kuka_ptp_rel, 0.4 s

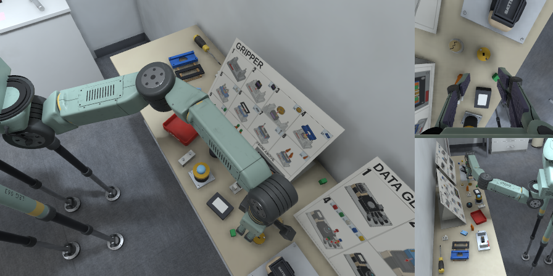R joints 0 104 95 69 75 90 -17, 739 -360 83, -1 -1 -100, -78 -62 1, 56. Torso joints 618. Base. Camera 593 -456 784, 12 48 -87, 97 -23 0

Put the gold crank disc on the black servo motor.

PTP_REL {A1 7.55, A2 -3.43, A3 2.44, A4 -12.15, A5 1.50, A6 -0.14, A7 3.60}
